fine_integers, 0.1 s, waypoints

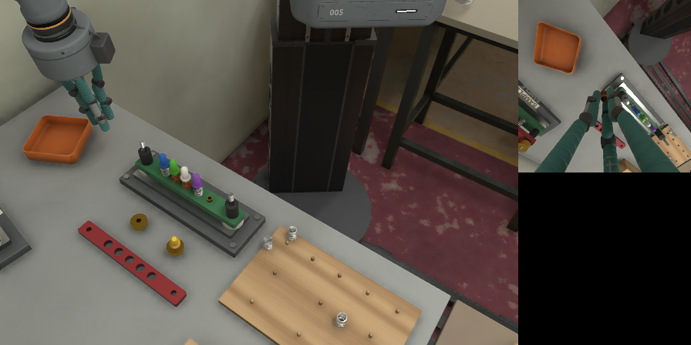R 315 -457 145, -8 7 -99, -78 61 11, 16. Base. Camera 940 -192 737, -64 2 -77, 3 100 0
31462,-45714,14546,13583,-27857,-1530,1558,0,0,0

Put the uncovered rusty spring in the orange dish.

27278,-51587,14546,13566,-27803,-1613,1167,35,38,-3
